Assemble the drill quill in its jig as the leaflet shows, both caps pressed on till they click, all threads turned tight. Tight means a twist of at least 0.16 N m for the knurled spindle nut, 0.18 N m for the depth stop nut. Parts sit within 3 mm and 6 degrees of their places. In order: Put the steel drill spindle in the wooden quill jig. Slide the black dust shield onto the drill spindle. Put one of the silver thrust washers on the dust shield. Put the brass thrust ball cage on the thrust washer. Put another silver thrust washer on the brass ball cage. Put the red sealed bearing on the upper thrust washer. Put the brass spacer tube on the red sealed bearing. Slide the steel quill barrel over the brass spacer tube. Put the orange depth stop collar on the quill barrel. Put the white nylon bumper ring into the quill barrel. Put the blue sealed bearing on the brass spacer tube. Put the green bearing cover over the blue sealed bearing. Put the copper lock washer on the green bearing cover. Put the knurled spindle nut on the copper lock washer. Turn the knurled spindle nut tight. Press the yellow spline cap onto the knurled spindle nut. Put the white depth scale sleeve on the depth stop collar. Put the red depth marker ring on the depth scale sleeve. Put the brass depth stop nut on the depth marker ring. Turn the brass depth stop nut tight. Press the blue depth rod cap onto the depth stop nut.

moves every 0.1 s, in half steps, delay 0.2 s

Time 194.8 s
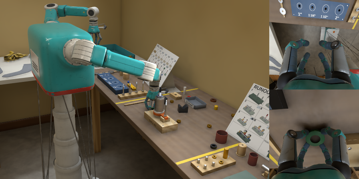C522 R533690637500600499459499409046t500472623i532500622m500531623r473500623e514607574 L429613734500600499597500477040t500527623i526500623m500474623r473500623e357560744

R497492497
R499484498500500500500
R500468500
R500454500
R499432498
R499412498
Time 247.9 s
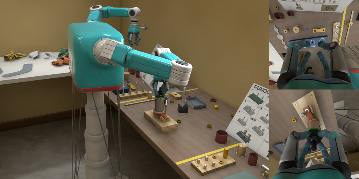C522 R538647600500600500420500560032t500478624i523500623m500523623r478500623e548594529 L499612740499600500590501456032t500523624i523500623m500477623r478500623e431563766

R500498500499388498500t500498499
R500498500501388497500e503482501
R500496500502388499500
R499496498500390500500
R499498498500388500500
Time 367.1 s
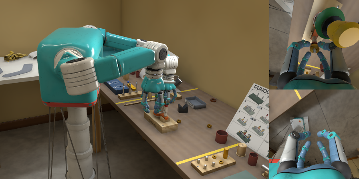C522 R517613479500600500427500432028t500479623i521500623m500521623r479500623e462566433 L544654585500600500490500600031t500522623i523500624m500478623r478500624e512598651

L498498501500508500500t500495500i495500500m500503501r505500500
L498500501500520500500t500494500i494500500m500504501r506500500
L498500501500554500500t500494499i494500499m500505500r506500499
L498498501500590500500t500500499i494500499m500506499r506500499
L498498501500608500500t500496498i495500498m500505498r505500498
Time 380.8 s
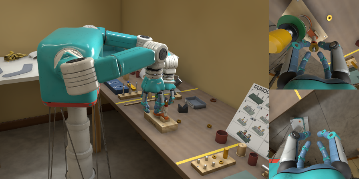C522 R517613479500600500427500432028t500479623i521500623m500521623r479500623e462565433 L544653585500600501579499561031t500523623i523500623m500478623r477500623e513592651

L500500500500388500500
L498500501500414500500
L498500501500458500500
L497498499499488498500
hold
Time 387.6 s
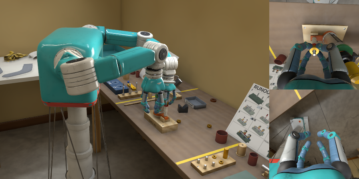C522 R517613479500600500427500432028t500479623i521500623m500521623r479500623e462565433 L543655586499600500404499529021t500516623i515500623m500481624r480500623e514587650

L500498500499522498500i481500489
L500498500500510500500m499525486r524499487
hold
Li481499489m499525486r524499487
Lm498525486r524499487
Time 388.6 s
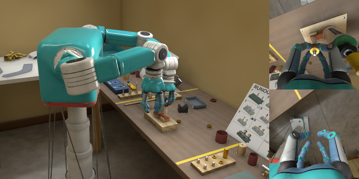C522 R517613479500600500427500432028t500479623i521500623m500521623r479500623e462565433 L544655586500600500420499559020t500516623i514500622m500482623r480500623e514586650

L497496499499526498500i481499489m497524486r524499486
Li480499488m497524486r523499487
L500496500500506500500i479499488m497524486r523499487
Lt499485492i479499488m497524486r523499487
Lt499485492i479499488m497524486r523499487
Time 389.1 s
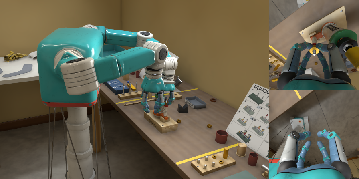C522 R517613479500600500427500432028t500479623i521500623m500521623r479500623e462565433 L543655586500600500431500573020t500516623i516500623m500482623r482500623e514586651

Lt499485492i479499488m497524486r523499487
Lt499485492i479499488m497524486r523499487
L499496498500504500500t499485492i479499488m497524486r523499487
L499496498500510500500t499485492i480499488m497524486r523499487
L498496501500518500500t499485492i480499488m497523486r523499487
L498498501499524498500t499485492i480499488m497523486r523499487
L498498501499526498500t499485492i479499488m497524486r523499487
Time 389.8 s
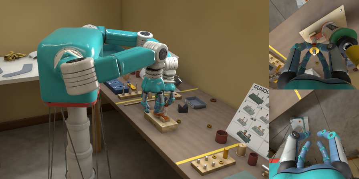C522 R517613479500600500427500432028t500479623i521500623m500521623r479500623e462565433 L544655586499600500435499576020t500516623i516500623m500483623r482500623e514586650

L498496501502526499500t499485492i479499488m497523486r523499487
L499496498502522499500t499485492i479499488m497523486r523499487
L500498500t499485492i479499488m497523486r523499487
Li479499488m497523486r523499487
Lt499484492i479499489m497523487r523499488
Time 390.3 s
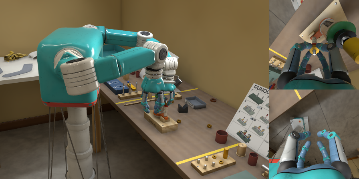C522 R517613479500600500427500432028t500479623i521500623m500521623r479500623e462565433 L544655586500600501451499587020t500517623i516500623m500483623r482500622e514586650

Lt499484492i480499489m497523487r523499488
L498496501t500492496i489499495m498512494r512499494
Lt500500499i499500500m500501500r500500499
L498494501t500501500i501500500m500499500r498500500
L498494501t500502500i502500500m500498500r498500500
L498484501t500503500i503500500m500497500r497500500
L498466501t500505500i506500500m500495500r495500500
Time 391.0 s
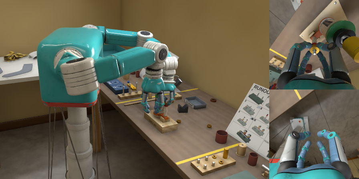C522 R517613479500600500427500432028t500479623i521500623m500521623r479500623e462565433 L544655586500600501452499588024t500519623i518500623m500481624r480500623e514586650

L497442499r497500500
L497420499
L493408514500498500500
L486410537500496500500
L479432566500494500500
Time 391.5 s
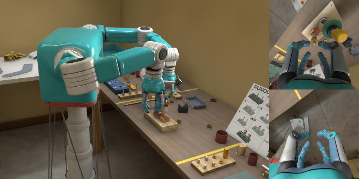C522 R517613479500600500427500432028t500479623i521500623m500521623r479500623e462565433 L544641586500600500452500588034t500524623i523500623m500476623r476500623e514580651

L471466589500492500500
L466492602500492500500
L465500605501492502500
L464504603501490502500
L466506602500490500500
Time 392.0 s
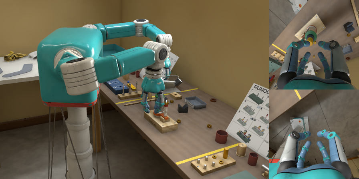C522 R517613479500600500427500432028t500479623i521500623m500521623r479500623e462565433 L538630604501600500447500585035t500524623i524500623m500476623r476500623e509571671

L466510602500492500500
L467514604500492500500
L466516602501492502500
L466516602501492502500e427492572
L470516590500492500500e432492558
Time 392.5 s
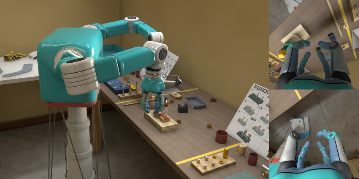C522 R517613479500600500427500432028t500479623i521500623m500521623r479500623e462565433 L528634635500600500439500580035t500524623i524500623m500476623r476500623e495571696

L477512567500494500500e448496540
L484508548500496500500e463494525
L487506541500496500500e468502521
L485506540502496499500e464534527
L485504531502496499500e472544521
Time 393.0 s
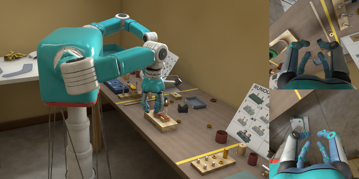C522 R517613479500600500427500432028t500479623i521500623m500521623r479500623e462565433 L522637654500600499435500576035t500524623i524500623m500476623r476500623e479570710

L492502517e485524511
hold
hold
hold
hold
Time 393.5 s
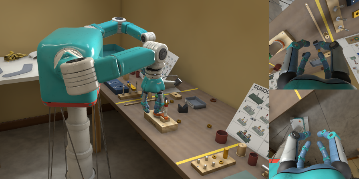C522 R517613479500600500427500432028t500479623i521500623m500521623r479500623e462565433 L520639659501600500433500575035t500524623i524500623m500476623r476500623e473576714

L492500517500490500500t500495500i495500500m500505500r505500500
L486504537500480500500
L479510562500466500500
L474514579500456500500t500495498i493500497m500507497r506500498
L469516592500450500500t500499500i499500500m500501500r501500500
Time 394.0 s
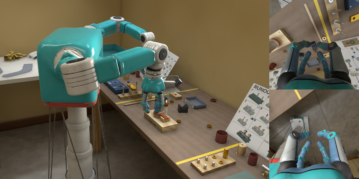C522 R517613479500600500427500432028t500479623i521500623m500521623r479500623e462565433 L519640664500600500426500567027t500520624i520500624m500479624r480500623e470575716

L467516598500448500500
L467516600500446500500i502500501
L468516601500444500500
L467516600500444500500
L467518600500446500500
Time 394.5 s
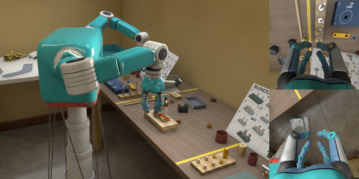C522 R517613479500600500427500432028t500479623i521500623m500521623r479500623e462565433 L511645689500600500403500525024t500518623i518500623m500481623r481500623e451568721

L467518600500446500500
L467516600500446500500
L467516600500446500500
L467518600502444499500
L467518600502446499500
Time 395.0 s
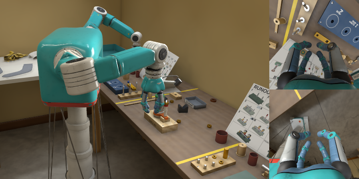C522 R517613479500600500427500432028t500479623i521500623m500521623r479500623e462565433 L502650716500600500403500474024t500518623i519500623m500481623r481500623e439562721

L467518600500446500500
L468524597500446500500
L471534594500446500500
L474554579500452500500
L480570563499460498500
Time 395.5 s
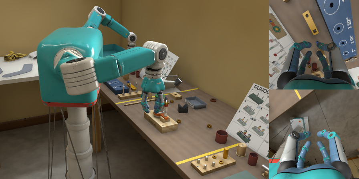C522 R517613479500600500427500432028t500479623i521500623m500521623r479500623e462565433 L494656743499600500428499430024t500518623i519500623m500481623r481500623e437562722

L486578539502476499500
L494574520e528546503
L496560506
L501540502
L497524499500500500500
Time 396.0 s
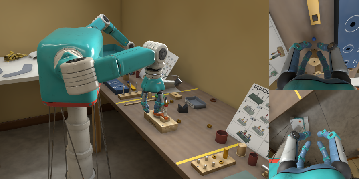C522 R517612479500600500427500432028t500479623i521500623m500521623r479500623e462565433 L490675755499600500447500415024t500518623i519500623m500481623r481500623e443574723

L498510501
L500502500
hold
hold
hold
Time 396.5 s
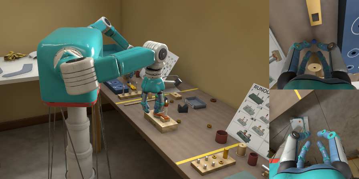C522 R517613479500600500427500432028t500479623i521500623m500521623r479500623e462565433 L490680755499600500447500415024t500518623i519500623m500481623r481500623e445579723

L499516498
L499536498499500498500
L499544498
L500540500
L500528500
L500516500
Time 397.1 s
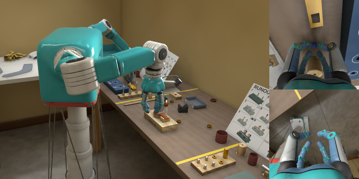C522 R517613480500600500427500432028t500479623i521500623m500521623r479500623e462565433 L490687755500600500447500415024t500518623i519500623m500481623r481500623e447583723

L500506500
hold
hold
Lt500496500i496500500m500505500r504500500
Lt500495500i495500500
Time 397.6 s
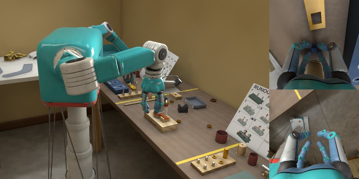C522 R517613479500600500427500432028t500479623i521500623m500521623r479500623e462565433 L490691755500600500447500415024t500518623i519500623m500481623r481500623e448587723

Lt500494500i495500500m500506500r505500500
Lt500495500i494500500m500506500r505500500
L497504499t500495500i494500500m500506500r505500500
Lt500499500i494500500m500501500r505500500
Lt500495497i493500496m500507496r506500497
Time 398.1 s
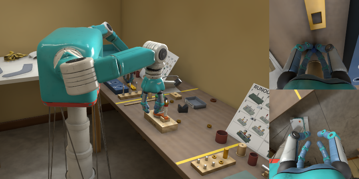C522 R517613479500600500427500432028t500479623i521500623m500521623r479500623e462565433 L490691755500600500447500415012t500513624i513500624m500487624r487500623e448587723

Lt500487492i482500488m500519488r518500489
Lt500480486i472500479m500529479r528500479
Lt500478485i470500477m500531477r529500477
Lt500479486i471500478r529500478
Lm500530478r528500479
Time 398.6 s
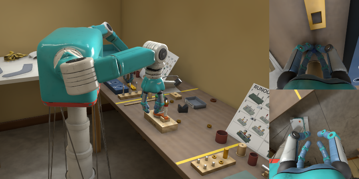C522 R517613479500600500427500432028t500479623i521500623m500521623r479500623e462565433 L490691755500600500447500415008t500510622i511500623m500489623r489500622e448587723

L499498498
L499482498
L499460498
L498430501
L498408496
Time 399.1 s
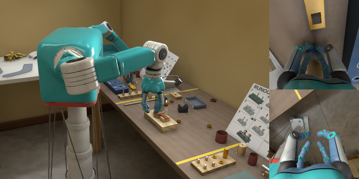C522 R517613480500600500427500432028t500479623i521500623m500521623r479500623e462565433 L490689755500600500447500415008t500510622i511500623m500489623r489500622e448586723

L502396490
L506396478500502500500
L513406455500510500500
L519422433500518500500
L524442415500522500500
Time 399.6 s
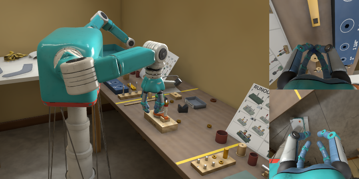C522 R517613479500600500427500432028t500479623i521500623m500521623r479500623e462565433 L491665751501600500446501416008t500510622i511500623m500489623r489500622e440569723

L529462406498522501500
L531472401498522501500
L532476399500524500500
L531478397500524500500
L531478397500522500500
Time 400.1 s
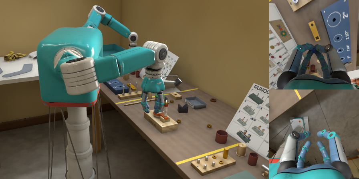C522 R517613479500600500427500432028t500479623i521500623m500521623r479500623e462565433 L499652728500600500430500428008t500510622i511500623m500489623r489500622e436561721

L532478399500522500500
L531478397498524501500
L532478399498522501500e546522500
L532478399500522500500
L532478399500524500500
